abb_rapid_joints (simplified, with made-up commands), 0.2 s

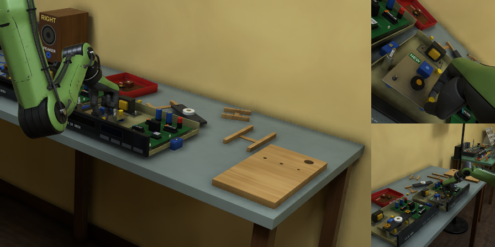R joints -12 21 123 -79 26, 403 -281 35, -3 -10 -99, 95 -30 0, 3, tips 16 33 124, 16 58 125, 7 45 63, -10 43 55. Torso joints 749. Base. Camera -1126 -934 682, 90 24 -37, 29 -95 8
MoveAbsJ [-12.2,21.3,123.3,-78.6,26.3], v10, fine, tool0;
g_MoveTo 3.2;
Set_thumb [15.7,33.0,124.1];
Set_index [16.1,57.5,125.3];
Set_middle [6.7,44.8,62.9];
Set_ring [-9.9,43.2,55.4];
Set_torso [749.5];
Set_base [0.0,0.0,0.0];

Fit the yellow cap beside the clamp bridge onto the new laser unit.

g_MoveTo 5.4;
Set_thumb [15.7,31.0,124.1];
Set_index [16.1,59.5,125.3];
Set_middle [6.7,44.7,63.6];
Set_ring [-9.9,43.2,55.3];
